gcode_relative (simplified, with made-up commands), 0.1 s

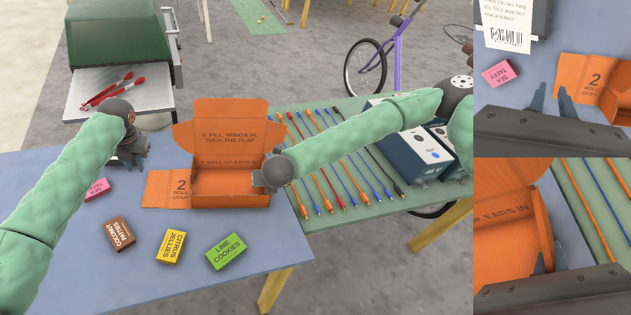R 723 -175 22, 39 -24 -89, -53 -85 0, 9. L 946 171 101, 0 0 -100, -59 -81 0, 25. Base. Camera 351 241 759, 53 -41 -75, -57 -82 5

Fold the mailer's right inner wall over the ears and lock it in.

T1 G91 G1 X0.0 Y0.0 Z0.0 A0.0 B0.0 C0.0 S0.0
T2 G91 G1 X2.0 Y1.0 Z-15.9 A0.0 B-0.1 C0.9 S24.6
